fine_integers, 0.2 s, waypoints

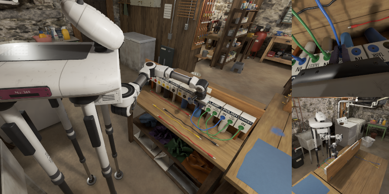R 785 91 1001, 30 17 -94, -52 86 -1, 11. Base. Camera 243 -577 1625, 17 79 -59, 98 -18 4
78525,9059,100114,-7512,26935,1247,1110,0,0,0

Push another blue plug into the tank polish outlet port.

79044,9331,100087,-7499,26917,1244,43,-17,-5,-2
